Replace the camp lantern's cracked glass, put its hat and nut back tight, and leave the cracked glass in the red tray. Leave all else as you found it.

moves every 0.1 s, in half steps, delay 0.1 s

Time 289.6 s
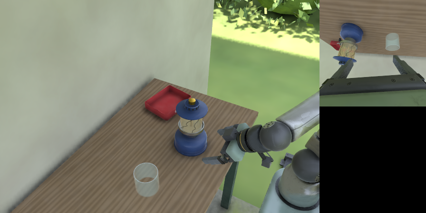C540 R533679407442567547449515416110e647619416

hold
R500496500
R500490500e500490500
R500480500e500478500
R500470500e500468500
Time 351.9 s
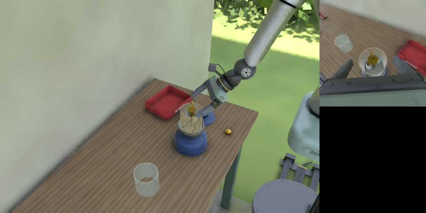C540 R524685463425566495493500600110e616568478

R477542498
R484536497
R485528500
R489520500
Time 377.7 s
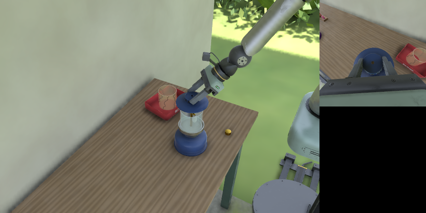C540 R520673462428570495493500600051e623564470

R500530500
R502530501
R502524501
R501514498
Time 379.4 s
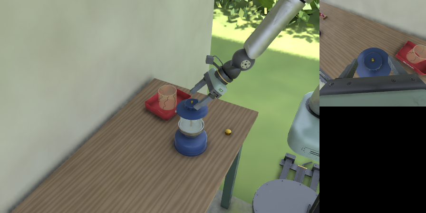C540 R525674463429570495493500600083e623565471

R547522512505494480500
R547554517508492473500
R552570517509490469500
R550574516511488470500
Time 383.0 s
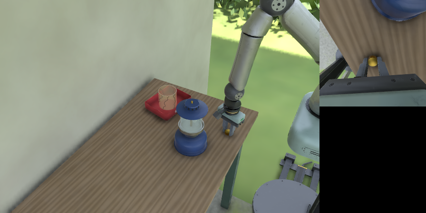C540 R565735476500600500434500575025e588589479

R500472500
R500458500
R500454500
R500464500
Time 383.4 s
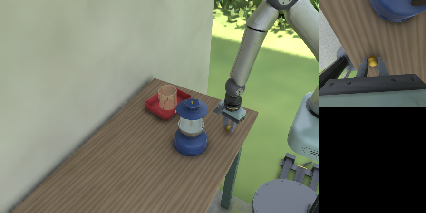C540 R565729476500600500434500575025e592585479

hold
hold
R500500500
hold
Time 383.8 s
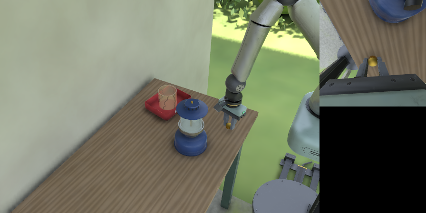C540 R565725476500600500434500575025e596582480

R498492499500496500500
R496480500500492500500
R491460500500488500500
R485434500500480500500
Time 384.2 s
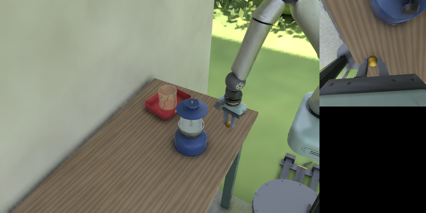C540 R564722476500600500431500572025e598580481

R480416500500474500500e563458506
R478406499500470500500
R475406497500468500500
R475410497500468500500
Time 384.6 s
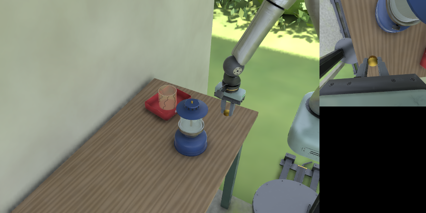C540 R560703476500600500417500556025e611572482

R473416497500468500500
R470422493500468500500
R467432492498468499500
R463442490500468500500
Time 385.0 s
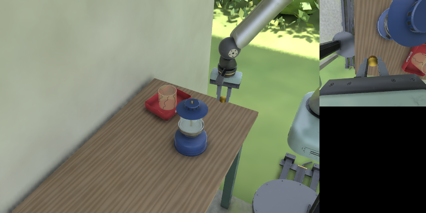C540 R554685475500600500406500534025e621567481

R460450486500468500500
R456458485500468500500
R455466484500468500500
R452474481500466500500
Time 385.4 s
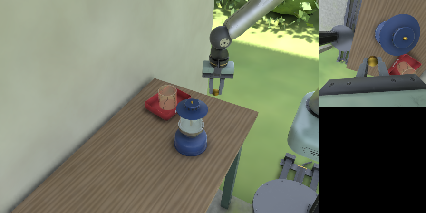C540 R545674472500600500400500510025e621567481

R451480478500466500500
R449486477500466500500
R449488477500466500500
R448490479500466500500
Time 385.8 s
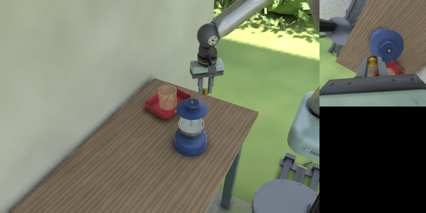C540 R534670467501600500401501483025e614571484

R450494480499466502500
R455500482499466502500
R468504488500474500500
hold
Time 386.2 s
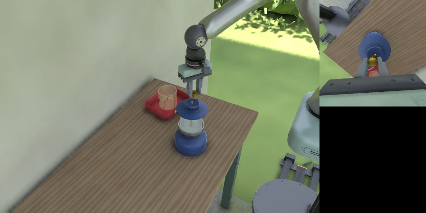C540 R523669463500600500409500459025e605576485

hold
hold
hold
R500508500
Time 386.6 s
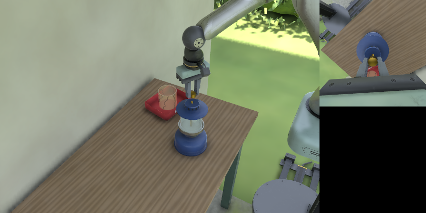C540 R522670463500600500410500457025e603578486

R500516500
R500522500
R502524501
R502520501
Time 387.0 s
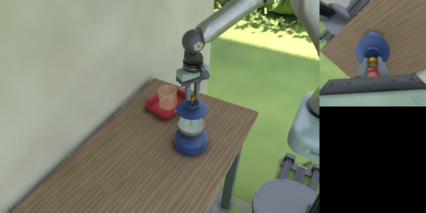C540 R522673463500600500410500457025e602578486

R500512500
R500506500
R500506500
hold
hold
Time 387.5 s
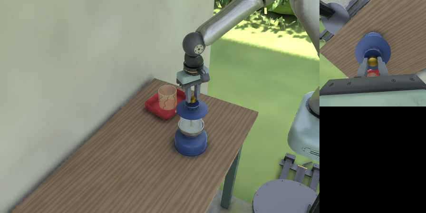C540 R523675463500600500410500457025e601579486

R497504501
hold
hold
hold
hold
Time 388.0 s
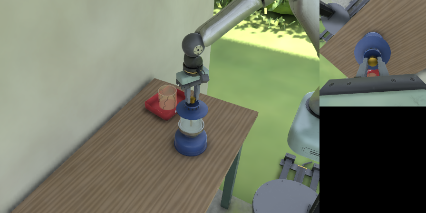C540 R522676463500600500410500457025e601579486

R499504502
R499508502
hold
R499502502500504500500
R498502504500522500500
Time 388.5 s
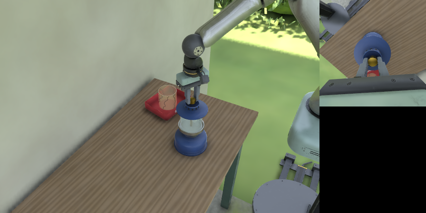C540 R522677463500600500410500457025e600580486

R498502504502544501500
R499502502502572501500
R498502504500594500500
R498502504500604500500
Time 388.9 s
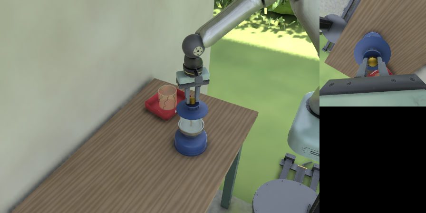C540 R522677463500600500401500488025e601579484

R498502504502606501500
R498502504502606501500
R498502504500606500500
R498502504500606500500
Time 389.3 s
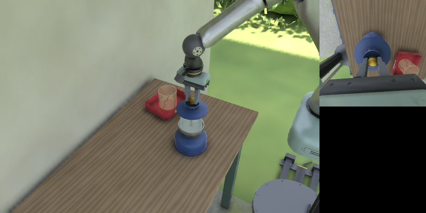C540 R522677463500600500421500562025e601577477

R498502504502606501500
R498502504503604499500
R498502504500604500500
R498502504500606500500
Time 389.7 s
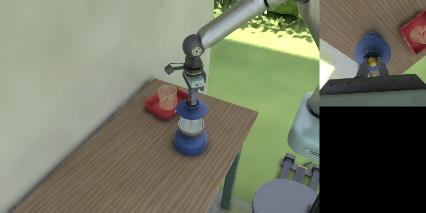C540 R522677463500600500488500599025e602576471

R498502504500606500500
R498502504500606500500
R498502504500606500500
R498502504503606499500
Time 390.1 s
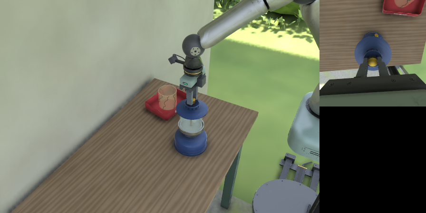C540 R522677463500600499563500578025e602575466

R498502504503606499500
R500502504500606500500
R500502504500606500500
R500502504501606498500
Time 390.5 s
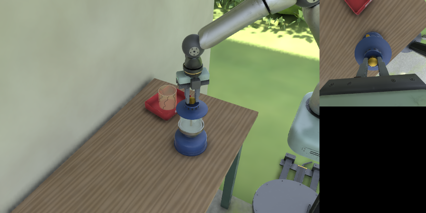C540 R522677463500600499600500510025e602575461

R500502504501604498500
R501502503503592499500
R501502503503576499500
R500502504500558500500
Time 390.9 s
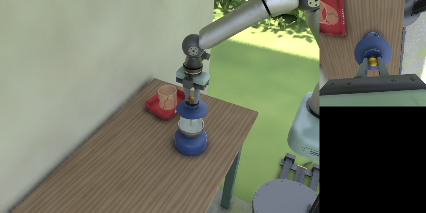C540 R522677463500600499580500439025e602576455

R500500504500542500500
R501500503500524500500
hold
hold
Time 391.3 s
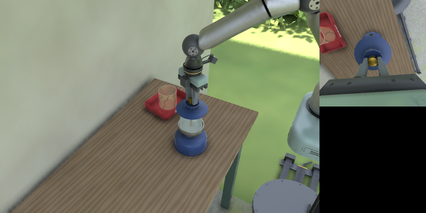C540 R522677463500600499556500417025e602576453

R500500504501500498513
hold
R501500503500500500500
hold
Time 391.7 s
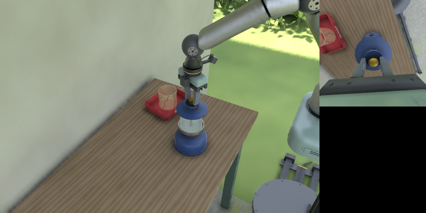C540 R522677463501600500556500417038e601576453

R499500497500496500500
R498500499500470500500
R500500500500440500500
R502500501500416500500
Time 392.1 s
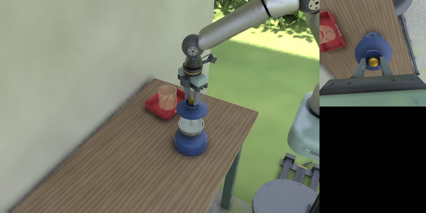C540 R522677463500600500564500423038e602576454

R500500500500400500500
R500500500500394500500
R500500500500394500500
R500500500500394500500
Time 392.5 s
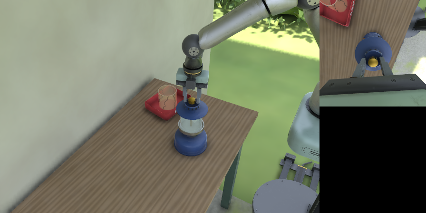C540 R522677463500600500599500484038e602576459

R500500500498394499500
R500500500498394499500
R499500502500394500500
R500500500500394500500
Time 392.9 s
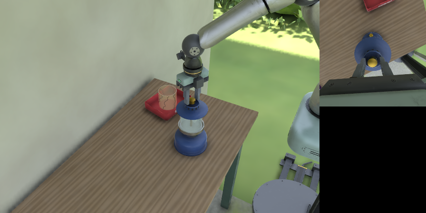C540 R522677463500600500580500560038e602575464

R500502500500394500500
R500502500500392500500
R500500500500392500500
R500500500500394500500
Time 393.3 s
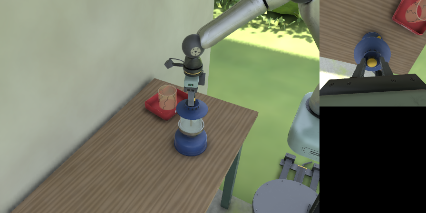C540 R522677463500600500511500599038e602576470

R500500500500394500500
R500500500500394500500
R500500500500394500500
R500500500500394500500
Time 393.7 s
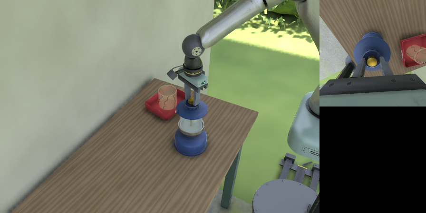C540 R522677463500600500435500576038e601577476

R500500500500392500500
R500500500500394500500
R500500500500394500500
R500500500500394500500
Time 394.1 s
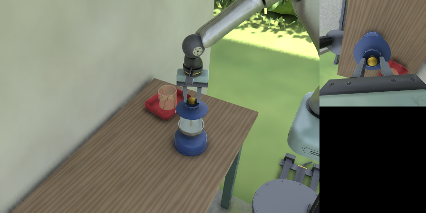C540 R522677463500600500400500504038e601578482

R500500500498394499500
R500500500498394499500
R500500500500396500500
R501500498500408500500
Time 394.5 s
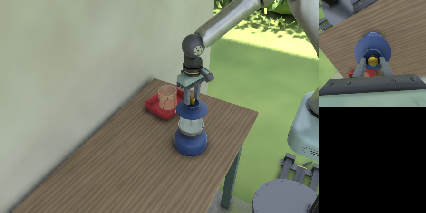C540 R522677463500600500428500431038e600581489

R500500500500426500500
R501502503499458502500
R501500503
R502500501500498500500
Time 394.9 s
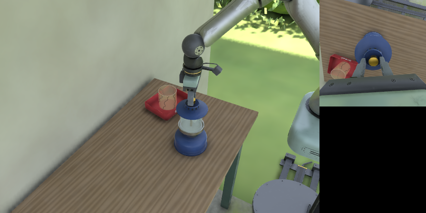C540 R522677463500600500475500403038e600583494

R500500500
hold
R500500500500502500476
hold
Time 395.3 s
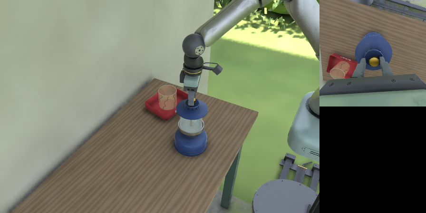C540 R522677463500600500475500403036e600583494

hold
hold
R501500503500504500500
R501500503500522500500
